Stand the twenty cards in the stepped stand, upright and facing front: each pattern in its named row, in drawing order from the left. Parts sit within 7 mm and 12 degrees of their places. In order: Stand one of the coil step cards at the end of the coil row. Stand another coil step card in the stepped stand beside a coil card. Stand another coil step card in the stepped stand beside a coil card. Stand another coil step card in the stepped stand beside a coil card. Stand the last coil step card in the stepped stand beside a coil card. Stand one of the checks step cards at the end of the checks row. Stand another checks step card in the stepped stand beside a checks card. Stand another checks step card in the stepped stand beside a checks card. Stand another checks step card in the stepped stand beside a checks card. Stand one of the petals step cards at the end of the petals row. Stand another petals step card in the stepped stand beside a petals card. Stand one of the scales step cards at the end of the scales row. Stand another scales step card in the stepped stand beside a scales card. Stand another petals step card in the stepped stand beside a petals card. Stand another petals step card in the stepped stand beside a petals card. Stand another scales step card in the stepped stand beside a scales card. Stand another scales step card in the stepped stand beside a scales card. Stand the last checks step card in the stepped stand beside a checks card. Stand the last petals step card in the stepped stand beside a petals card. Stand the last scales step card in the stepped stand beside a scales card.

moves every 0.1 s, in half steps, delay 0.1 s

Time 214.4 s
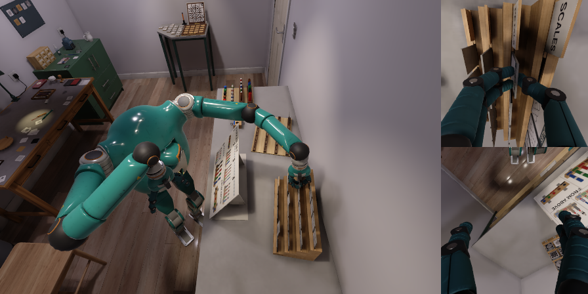C550 R442669340501600500569500573126t500425646i512574647m488574647e387641299 L574724378517598496597482482000t500509646i512492646m488492647e524668443

L500492500t500503499i500496500m500496500
L500476500t500506499i500493500m500494500
L498462502t500505500i500495501
L499450512
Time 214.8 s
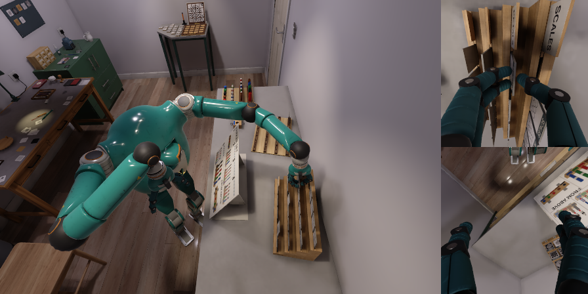C550 R442669340501600500569500573126t500425646i512574647m488574647e387641299 L574721378517598496597482482009t500513645i512487646m488487647e524667443

L503446526
L507460556500500498500
L512480583
L514496603500502498500
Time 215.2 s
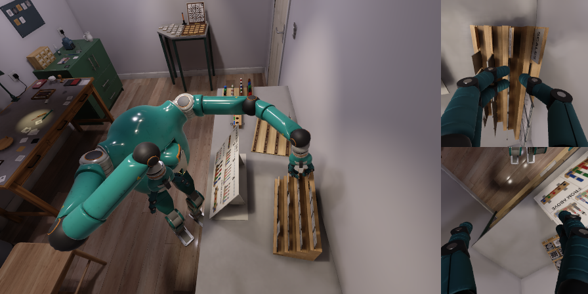C550 R442669340501600500569500573126t500425646i512574647m488574647e387641299 L575711386519598496597481482013t500515645i512485647m488485647e525662450

L514504607500502496500
L512508609498502496500
L512510609498502496500e483484597
L514512609500500496500
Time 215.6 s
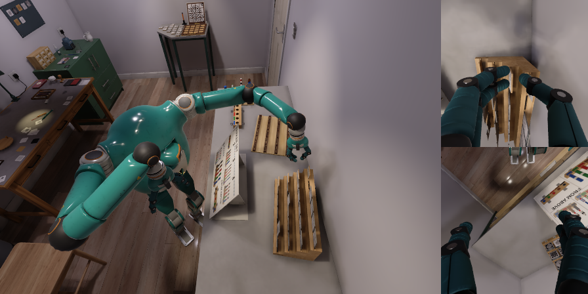C550 R442669340501600500569500573126t500425646i512574647m488574647e387641299 L578713410522598495596478481013t500515645i512485647m488485647e525661472

L514514607500500496500
L512524607500502496500
L514518607498502494500
L514518607498502494500
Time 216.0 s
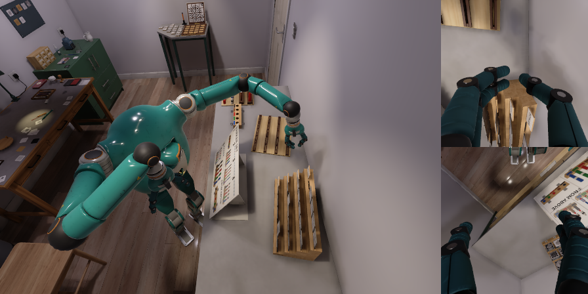C550 R442670340501600500569500573126t500425646i512574647m488574647e387640300 L581716434525597495595474480013t500515645i512485647m488485647e519657491

L514520609498502494500
L514520607498502494500
L514518607
L514518607500502496500
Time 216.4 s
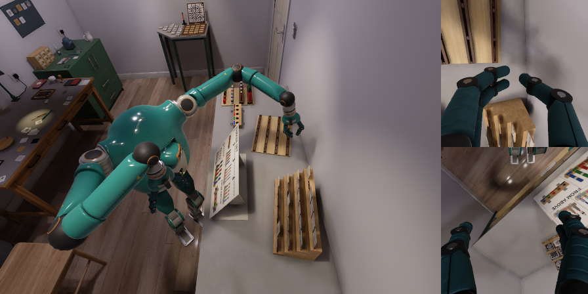C550 R442669340501600500569500573126t500425646i512574647m488574647e387640300 L585720457529595493593470479013t500515645i512485647m488485647e510651506

L514518607500502494500
L514516609500500494500
L514516609498500494500
L514516607498502494500
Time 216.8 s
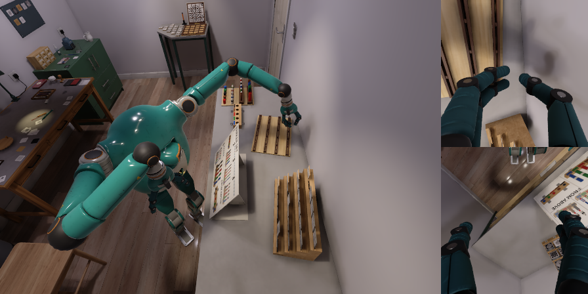C550 R442669340501600500569500573126t500425646i512574647m488574647e387640300 L588724481533594493592467479013t500515645i512485647m488485647e504646512

L514516609
L514518607500502496500
L514522605500502496500
L515530599500500496500
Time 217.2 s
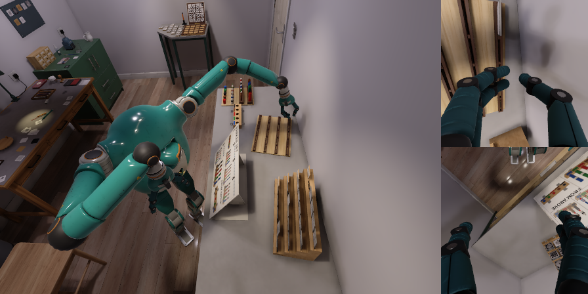C550 R442669340501600500569500573126t500425646i512574647m488574647e387640300 L591728505536593491590463478013t500515645i512485647m488485647e501644514

L511536587500500496500
L509538557
L504534528
L501520510
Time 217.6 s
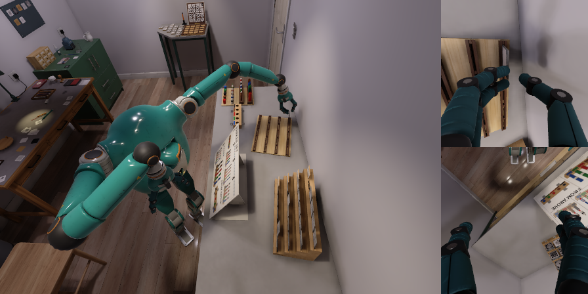C550 R442669340501600500569500573126t500425646i512574647m488574647e387640300 L593736521537592491590462478013t500515645i512485647m488485647e503651514

L500506502
hold
hold
L498508504500502500500
L498518506
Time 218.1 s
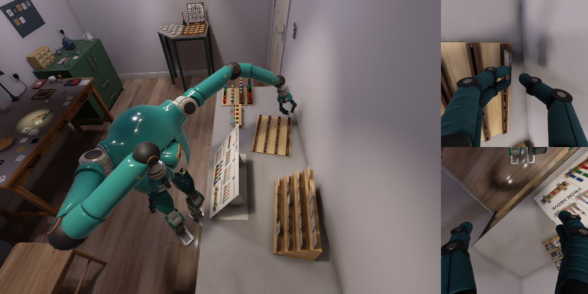C550 R442669340501600500569500573126t500425646i512574647m488574647e387640300 L593737522537592491590462478013t500515645i512485647m488485647e504653514

L500524504498500502500
L502528498t500496500i500504500m500504500
L504528498500500500500t500495500i500505500m500505500
L506524498i500505500m500505500
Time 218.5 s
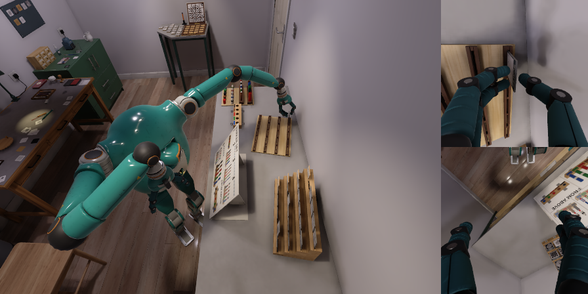C550 R442669340501600500569500573126t500425646i512574647m488574647e387640300 L593743522536593490590462478010t500514645i512486647m488486647e505656514

L504514498t500495500i500506500m500505500
Lt500495500i500505500m500505500
Lt500495500i500506500m500505500
Lt500495498i500505498m500504498
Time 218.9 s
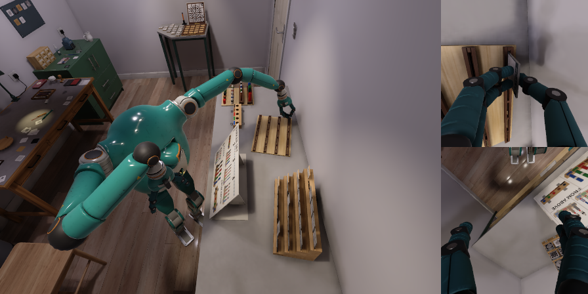C550 R442669340501600500569500573126t500425646i512574647m488574647e387640300 L594745522537593490590462477001t500509646i512491647m488491647e506659513

L500498500t500484491i500513493m500512494
L500486500t500474483i500521488m500520489
L498468500t500472481i500523487m500522488
L497448490m500522488
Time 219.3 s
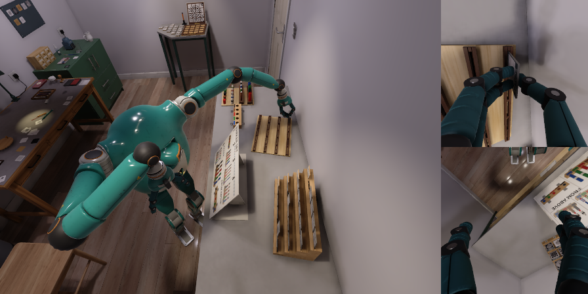C550 R442669340501600500569500573126t500425646i512574647m488574647e387640300 L594743522536593490590462477000t500507645i512493646m488493646e506658513

L495438474t500474484
L495442446t500475484i500524487
L492450419500500502500
L491456405
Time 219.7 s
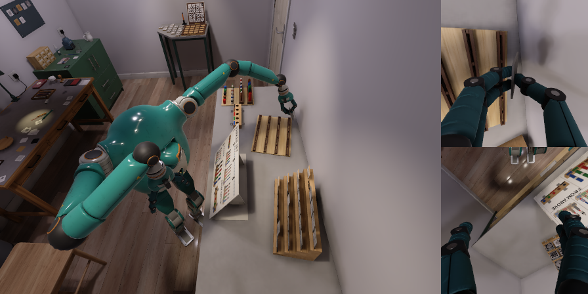C550 R442669340501600500569500573126t500425646i512574647m488574647e387640300 L593731513537593491590462477000t500506644i512493646m488493646e503649514

L491460401500498502500
L489466399
L491466399500498502500
L492466397
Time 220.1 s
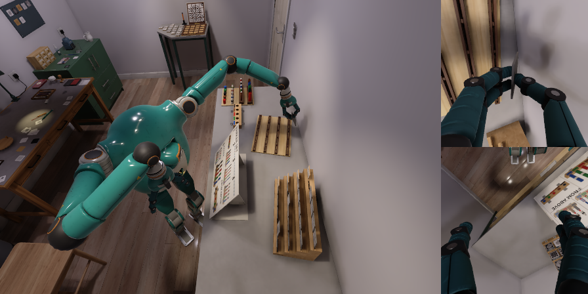C550 R442669340501600500569500573126t500425646i512574647m488574647e387640300 L591722492536593491590463478000t500506644i512493646m488493646e501643514

L492468397500500504500
L491468399500498504500
L492468397
L492468397500498502500e530518470
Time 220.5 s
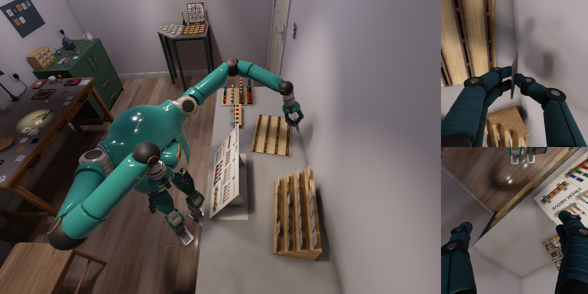C550 R442669340501600500569500573126t500425646i512574647m488574647e387640300 L589715469534594492591465479000t500506644i512493646m488493646e504646511

L490470397
L492468397500500502500
L489470399500500504500
L491466399500498504500t500476485m500523487
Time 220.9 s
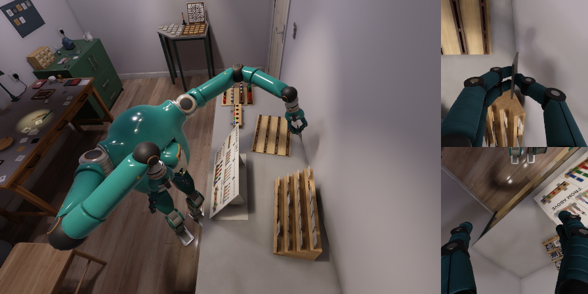C550 R442669340501600500569500573126t500425646i512574647m488574647e387640300 L587708447533594492592466479000t500506644i512493646m488493646e511650504

L491466399
L492470397502498502500
L492472397
L492474395500500502500
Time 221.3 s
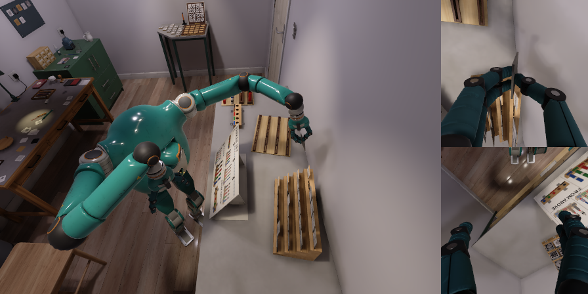C550 R442669340501600500569500573126t500425646i512574647m488574647e387640300 L585701424531595494593468481000t500506644i512493646m488493646e520655489

L492476397500500502500
L492478395500498502500
L492478395
L490480395
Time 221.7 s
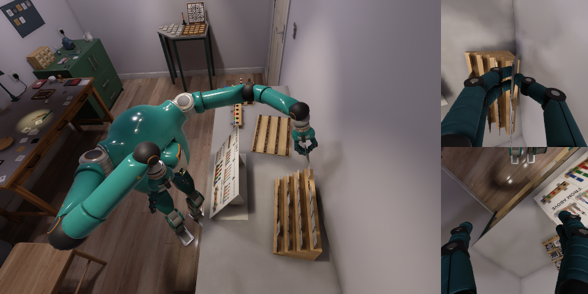C550 R442669340501600500569500573126t500425646i512574647m488574647e387640300 L583696401530595494594470482000t500506644i512493646m488493646e524656469

L490486397500500500500
L493500411
L496516432500500500500
L498542460
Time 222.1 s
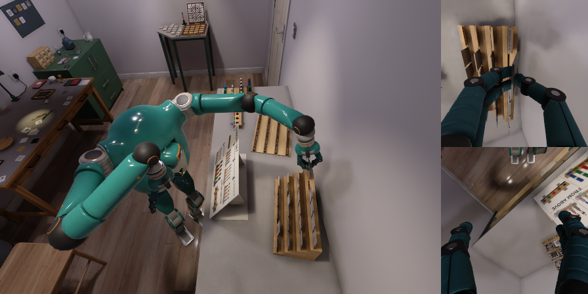C550 R442669340501600500569500573126t500425646i512574647m488574647e387640300 L581694381529595494594470482000t500506644i512493646m488493646e524655447

L499564480500500500500
L500562494
L500544498
L500522500
